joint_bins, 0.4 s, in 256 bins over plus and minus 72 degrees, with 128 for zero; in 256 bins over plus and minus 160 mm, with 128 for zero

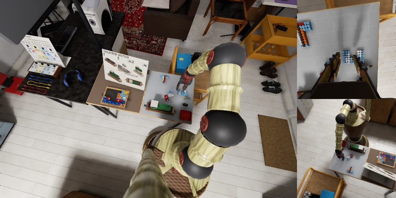R joints -11 32 38 84 0 25 5, 581 112 55, 0 0 -100, 11 -99 0, 45. Torso joints 339. Base. Camera 31 215 1004, 33 14 -93, 38 -92 0

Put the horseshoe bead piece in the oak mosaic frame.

128 131 128 126 128 127 128 88 128 128 128 128
